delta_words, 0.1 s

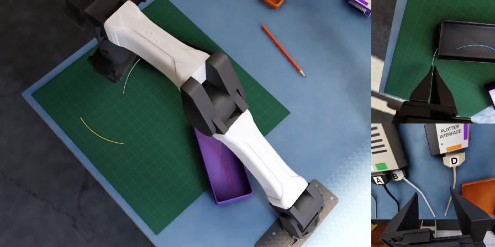R 395 919 845, 6 100 2, -65 5 -76, 75. L -123 981 542, -1 100 3, 86 2 -51, 4. Camera 1032, 0 93 36, 100 0 0

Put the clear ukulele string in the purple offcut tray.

R right 0 L left 1 up 1 near 1 ccw 1
